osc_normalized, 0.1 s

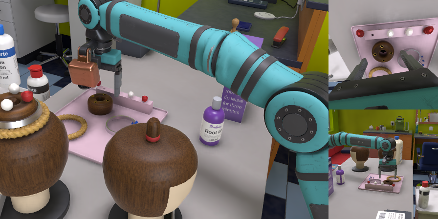R 703 -591 77, 0 0 -100, -95 32 0, 94. Camera 603 240 549, -9 -84 -54, -99 6 8

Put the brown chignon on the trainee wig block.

[0.001, 0.002, -0.068, 0.000, 0.000, 0.000, -0.71]
